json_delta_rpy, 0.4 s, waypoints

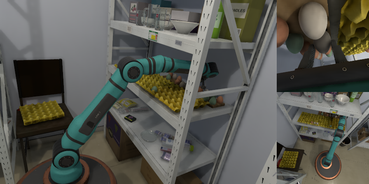R 344 -839 961, 68 19 -71, -27 96 0, 40. Base. Camera -827 -140 1410, 89 -24 -39, -22 -97 10

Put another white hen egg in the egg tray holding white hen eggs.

{"arm": {"position": {"x": 21.4, "y": 52.2, "z": 45.4}, "grip": 0.35}, "base": {"forward": -0.2, "left": 0.0, "turn_left": 0.0}}
